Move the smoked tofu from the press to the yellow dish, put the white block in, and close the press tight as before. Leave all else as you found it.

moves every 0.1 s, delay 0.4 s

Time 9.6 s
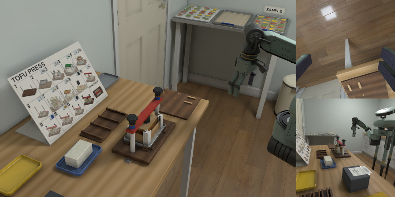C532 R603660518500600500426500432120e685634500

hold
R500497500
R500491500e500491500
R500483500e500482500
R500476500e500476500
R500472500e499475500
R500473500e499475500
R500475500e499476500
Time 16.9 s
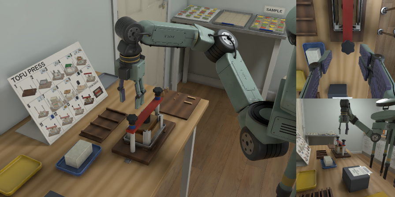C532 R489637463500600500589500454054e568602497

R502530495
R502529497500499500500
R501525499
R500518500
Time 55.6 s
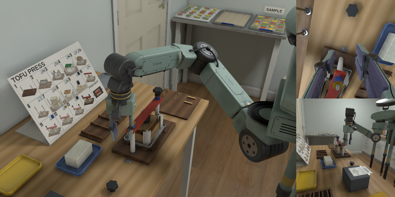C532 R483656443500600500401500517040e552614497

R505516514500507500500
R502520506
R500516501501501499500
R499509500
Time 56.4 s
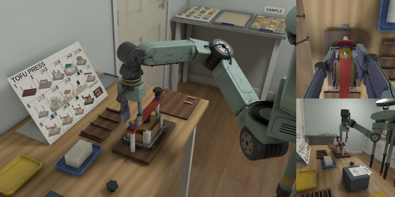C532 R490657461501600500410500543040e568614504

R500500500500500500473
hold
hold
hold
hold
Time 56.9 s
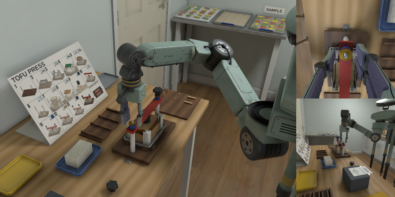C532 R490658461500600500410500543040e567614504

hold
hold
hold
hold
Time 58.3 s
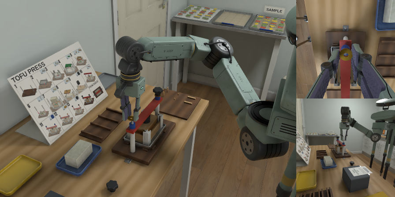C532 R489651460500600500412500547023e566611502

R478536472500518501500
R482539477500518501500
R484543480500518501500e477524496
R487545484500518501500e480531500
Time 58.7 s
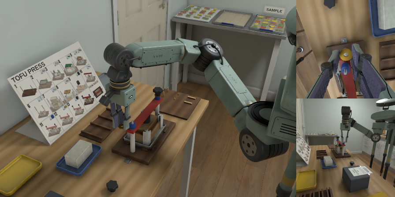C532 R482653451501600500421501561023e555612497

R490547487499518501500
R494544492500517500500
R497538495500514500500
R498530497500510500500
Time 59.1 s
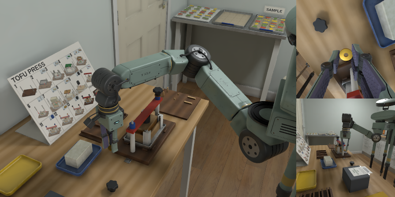C532 R472671440500600500442500581023e544617493

R499521499500506501500
R500512500
R500506501500500500512
R500503501
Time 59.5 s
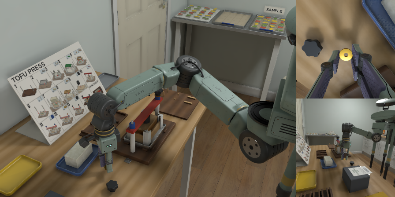C532 R469687436501600500461500592023e538626493

R500501500500500500500
hold
hold
hold
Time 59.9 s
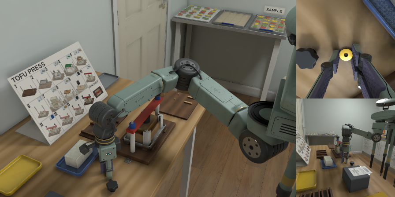C532 R469695435500600500467500595023e538629493

hold
hold
R500492501500502500500
R500481501500504500500
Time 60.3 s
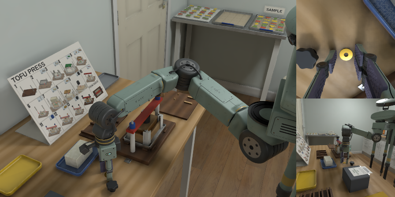C532 R469695435500600500467500595035e538629493

R501466502500509500500
R503457503500514500500
R504452506500517500500
R507450509500518500500
R510451513500518500500e513488504
R513453517500518500500e515491506
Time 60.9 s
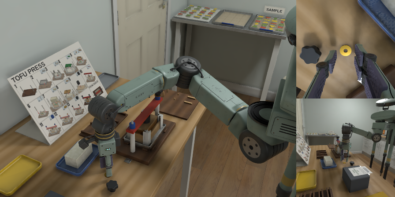C532 R469688436500600500473500596035e539625493

R517459522500518499500e521488508
R521462527500518499500
R525470531500518499500
R527479535500518499500
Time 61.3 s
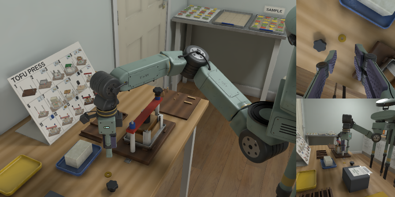C532 R472668439499600500498500600035e544616493

R526492533500516500500
R522503528500513500500
R514514517500509499500
R506521508500506499500
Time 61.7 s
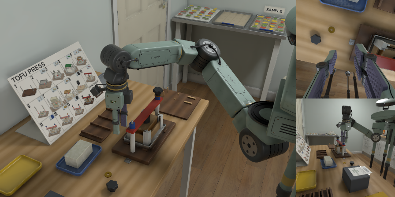C532 R480652449500600500524500597035e555610497

R501523502
R500521500
R500515500
R500509500
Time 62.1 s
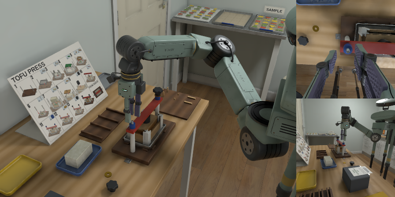C532 R489652461499600500542501591035e568610502

hold
R500501500
hold
hold
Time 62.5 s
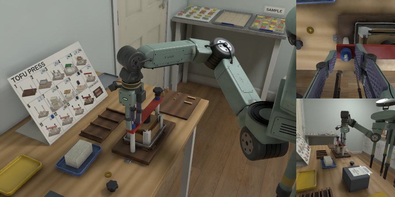C532 R490660461500600500544500590035e569613503

R500500500500500500474
hold
hold
hold
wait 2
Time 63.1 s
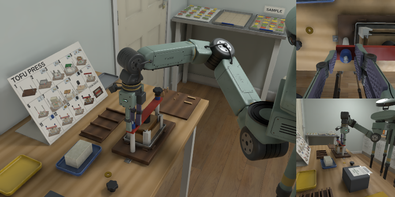C532 R490661461500600500544500590035e569613504

hold
hold
hold
hold
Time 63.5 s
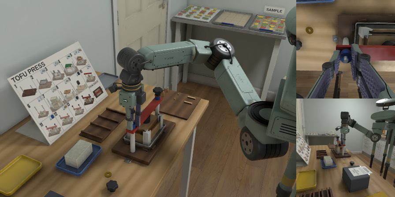C532 R490661461500600500544500590020e569613504

R500492500
R500484500
R500480500
R500481499
R500481496500503500500
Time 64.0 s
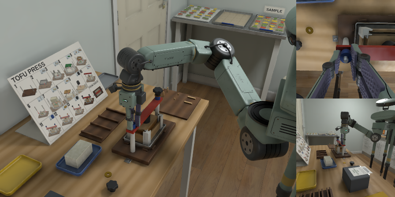C532 R490661461500600500544500590019e569613504

R500482489500506500500e495492494
R500490478501509500500e486500495
R500500467501512500500e481503495
R500513460500516500500e477508495
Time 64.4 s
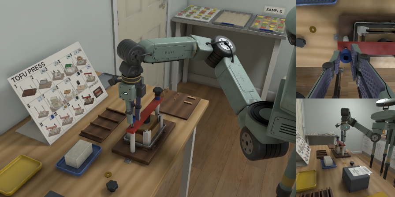C532 R490653461500600500545500589019e569610502

R501522458499518500500e476511495
R500530460499518500500e476512495
R500535464500518500500e475519497
R500540469500518500500e478520498
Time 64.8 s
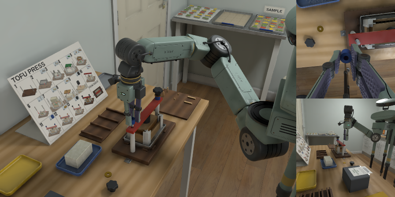C532 R490650451500600501557500582019e564609500

R501545475499519500500e483516497
R500546481499519500500e488511498
R500546486500518500500
R500543492500516500500
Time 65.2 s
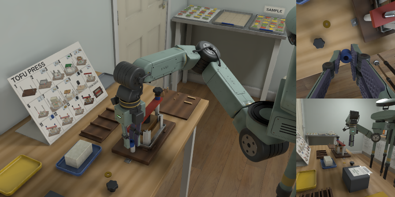C532 R490663435500600501576500565019e554614498

R501539495500514501500
R500529498499509501500
R500520499499505500500
R500512501500502500500
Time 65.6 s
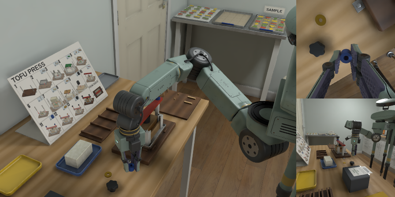C532 R490682427501600501590499543019e547619497

R500506500500501500513
R500502500
R500501500500500500500
R500500501
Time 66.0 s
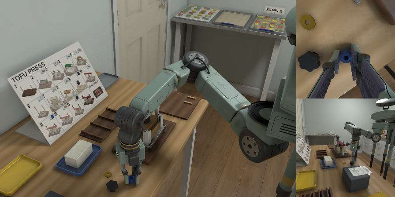C532 R490694427500600500595500531019e546623497

hold
hold
R500500500
hold
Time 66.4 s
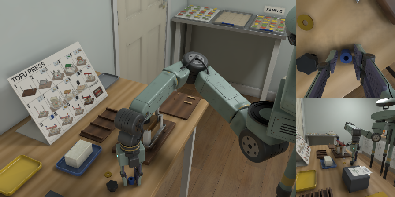C532 R490695427500600500595500531032e545624497

hold
R500491500
R500481500
R500472501500502500500
R501466502500505500500e506489499
R502459507500508500500e507498503
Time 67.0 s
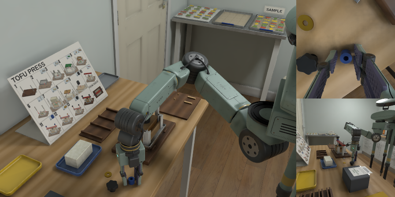C532 R490695427500600500595500531032e545624497

R504453513500510500522e511496505
R506452521500512500500e518489506
R508454527500512500500
R510458535500512499500
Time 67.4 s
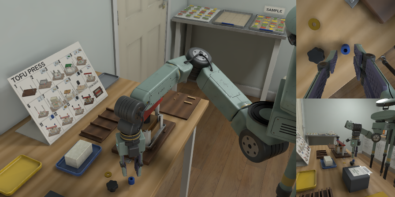C532 R490682427500600500596500527032e548620497

R511463540500511499500
R512469543500511499500
R513474545501511500500
R513479548501511500500e533498509
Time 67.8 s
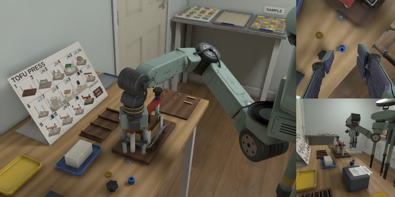C532 R493663437499600500599501511050e555616499

R514481550500512499500e532501509
R514485551500512499500e531503508
R515488552501511500500
R515491553501511500500
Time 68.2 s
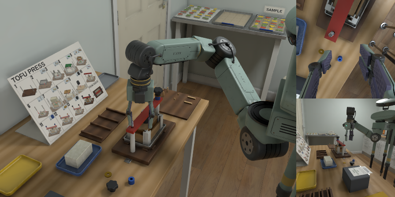C532 R498650454500600500600500495054e569611503

R515493553500512500500
R515497553500512500500
R515499553501511499500
R514502549501510499500e517507503
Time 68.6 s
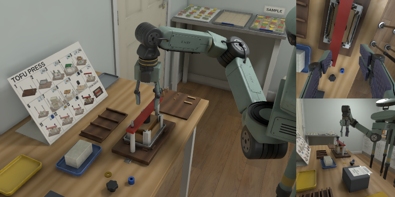C532 R504644476500600500598500479054e582612506

R512505544501509500500e514507503
R508507532501507500500e511507503
R505507520501505500500
R503505509
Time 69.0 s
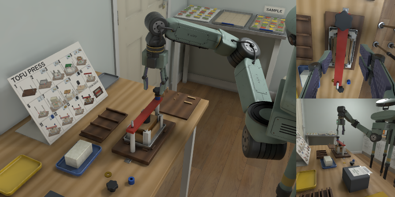C532 R511643497500600500593499463054e593614508

R501503503
hold
hold
R500509500
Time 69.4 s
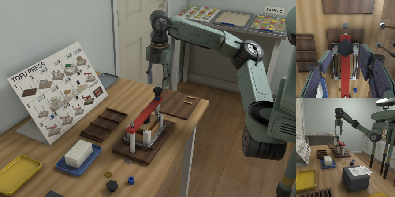C532 R514646509500600500589500455054e598617509

R500518500
R500522500
R499519500e506502500
R500514500e505496498
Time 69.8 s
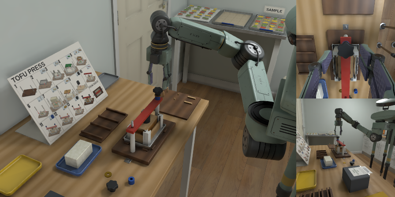C532 R514646509500600500589500455054e598617509

R500508500e505493497
R500503500e503495498
hold
hold
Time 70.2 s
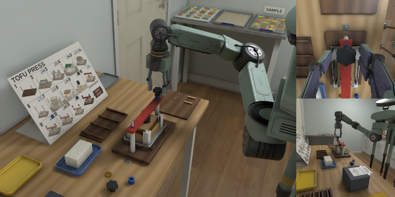C532 R514654509500600500589500455054e600620510

R500500500500501500470
hold
hold
hold
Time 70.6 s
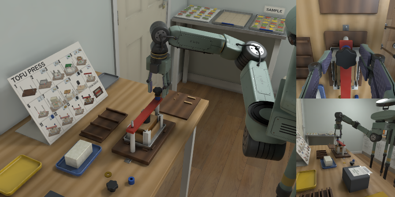C532 R514656509500600500589500455054e601618509

hold
hold
hold
hold
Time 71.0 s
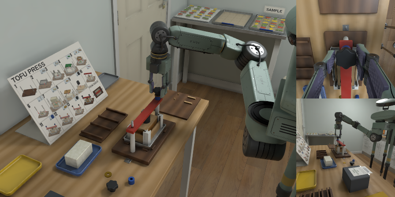C532 R514656509500600500589500454037e601618509

hold
hold
R499500500500484500500
R499500500500467500500
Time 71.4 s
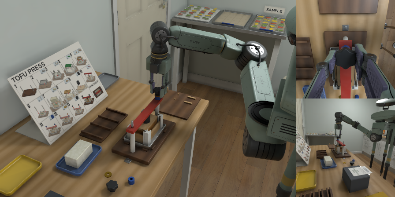C532 R514656509500600500589500454035e601618509

R499500500500454500500e498507503
R499500500500447500500e499503501
R499500500500443500500e499503501
R499500500500442500500e500498499
R499500500500443500500
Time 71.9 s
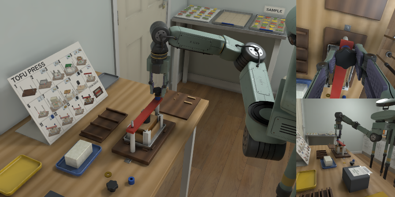C532 R514656509500600500598500481035e601619509

R499500500500442500500e500500500
R499500500500442500500e500500500
R499500500500444500500e501494498
R499500500500444500500
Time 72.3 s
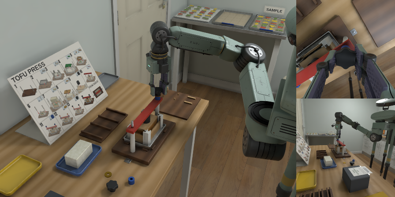C532 R514656509500600500583500556035e601620510

R499500500500442500500e499499500
R499500500500442500500e498500500
R499500500500443500500e499500500
R499500500500443500500e500498499
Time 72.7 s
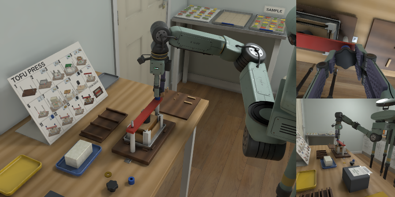C532 R514656509500600500517500599035e601620510

R499500500500443500500
R499500500500443500500e499498499
R499500500500443500500
R499500500500443500500e498499500
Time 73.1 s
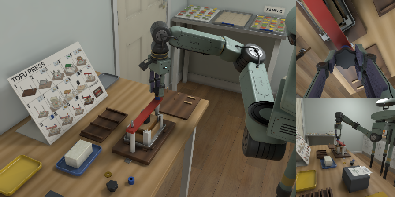C532 R514656509500600500440500580035e601621510

R499500500500443500500e499499500
R499500500500443500500e501494498
R499500500500443500500e500497499
R499500500500443500500
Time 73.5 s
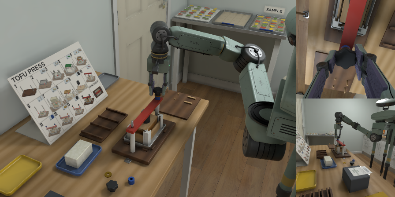C532 R514655509500600500401500513035e601621510

R499500500500446500500e499500500
R499500500500458500500
R499500500500472500512e501498499
R499500500500486500500
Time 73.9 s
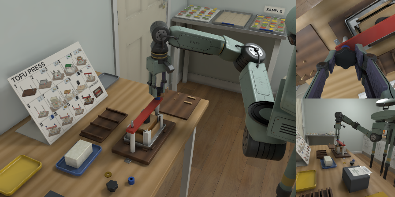C532 R514655509500600500422500437035e601620510

hold
hold
hold
hold
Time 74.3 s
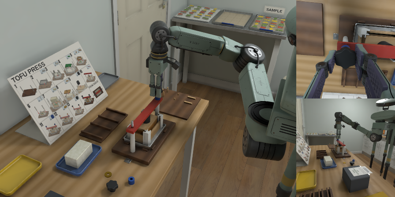C532 R514655509500600500465500406039e600621510

hold
R501500500500515500500
R501500500500532500500
R500500500500546500500
R500499500500553500500
